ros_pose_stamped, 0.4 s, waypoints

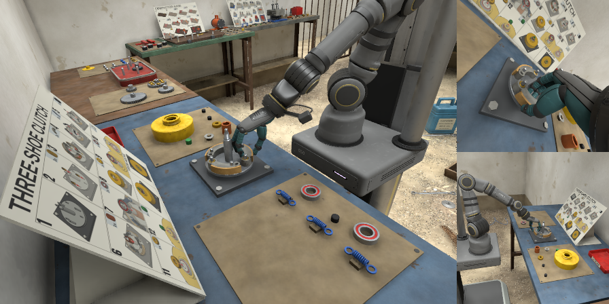R 428 19 41, 15 -8 -99, 93 -32 16, 22, tips 12 21 104, 20 56 105, 5 55 106. Base. Camera 731 495 405, -39 -75 -54, -86 51 -8
pose: {position: {x: 0.4276, y: 0.0190, z: 0.0405}, orientation: {x: 0.810, y: 0.580, z: 0.035, w: 0.077}}
gripper: {position: 0.0215}
thumb: {thumb_x: 0.0120, thumb_y: 0.0213, thumb_z: 0.1045}
index: {index_x: 0.0199, index_y: 0.0560, index_z: 0.1053}
middle: {middle_x: 0.0051, middle_y: 0.0550, middle_z: 0.1058}
base: {forward: 0.0000, left: 0.0000, turn_left: 0.000}

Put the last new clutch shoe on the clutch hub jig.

pose: {position: {x: 0.4277, y: 0.0278, z: 0.0683}, orientation: {x: 0.810, y: 0.581, z: 0.034, w: 0.075}}
gripper: {position: 0.0239}
thumb: {thumb_x: 0.0120, thumb_y: 0.0207, thumb_z: 0.1043}
index: {index_x: 0.0197, index_y: 0.0571, index_z: 0.1051}
middle: {middle_x: 0.0051, middle_y: 0.0579, middle_z: 0.1058}
base: {forward: 0.0004, left: -0.0002, turn_left: 0.001}
